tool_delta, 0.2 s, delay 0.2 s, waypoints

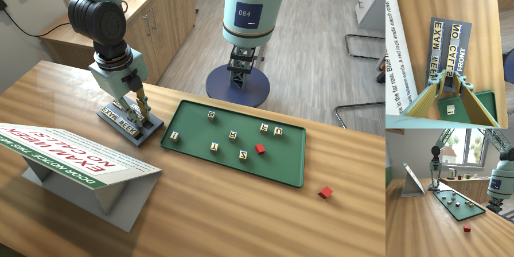R -211 547 424, 0 100 0, 63 0 78, 27. Camera 592, -4 83 56, 100 5 0

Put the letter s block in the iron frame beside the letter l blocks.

R500500500500500500511
